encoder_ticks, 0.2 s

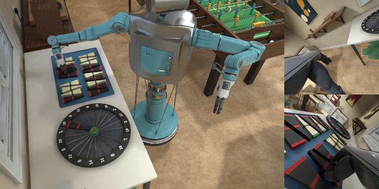R joints -14 52 52 50 85 -92 -103, 200 -666 35, 0 0 -100, 77 64 0, 16, tips 15 25 124, 16 69 125, 6 43 67. L joints -52 70 72 140 72 -73 33, 353 399 271, 0 0 -100, -100 0 0, 96, tips 15 12 123, 21 -106 124, 4 -106 125. Torso joints 304. Base. Camera 1184 243 1149, -64 -20 -74, -32 95 3
1884,2638,2636,2612,3010,999,873,16,15,25,124,16,69,125,6,43,67,1453,2848,2866,3642,2870,1220,2420,96,15,12,123,21,-106,124,4,-106,125,304,0,0,2048

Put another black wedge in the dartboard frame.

1830,2611,2697,2758,3018,985,993,1,16,34,123,16,61,123,6,43,65,1452,2847,2866,3641,2870,1220,2419,96,15,12,123,21,-106,124,4,-106,125,304,0,0,2048
